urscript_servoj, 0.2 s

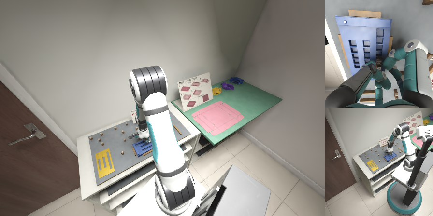R joints 22 29 126 1 21 43, 454 -157 54, 5 -1 -100, 40 -92 3, 33, tips 0 28 100, 25 -8 109, 12 14 147, -16 22 108, -16 -7 145. Torso joints 721. Base. Camera 0 126 854, 51 -53 -67, -72 -69 0
servoj([0.3851, 0.5094, 2.2054, 0.0221, 0.3699, 0.7557])
rq_move(202)
set_thumb([0.000, 0.028, 0.100])
set_index([0.025, -0.008, 0.109])
set_middle([0.012, 0.014, 0.147])
set_ring([-0.016, 0.022, 0.108])
set_little([-0.016, -0.007, 0.145])
set_torso([0.721])
set_base([0.000, 0.000, 0.0000])

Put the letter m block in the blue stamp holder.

set_index([0.026, -0.008, 0.109])
set_middle([0.011, 0.015, 0.147])
set_ring([-0.016, 0.022, 0.109])
set_little([-0.018, -0.007, 0.146])
